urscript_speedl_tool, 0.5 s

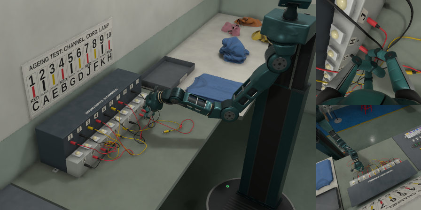R -35 1159 1730, -42 88 22, 77 48 -41, 13, tips 0 29 104, 6 4 149, -7 4 149. Base. Camera 2009, 1 53 84, 100 -3 0

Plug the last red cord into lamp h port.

speedl(in_tool([0.002, -0.009, 0.026, -0.21, 0.01, 0.01]), a=5)
rq_move(237)
set_thumb([0.000, 0.000, 0.000])
set_index([0.000, 0.000, 0.000])
set_middle([0.000, 0.000, 0.000])
set_base([0.000, 0.000, 0.000])
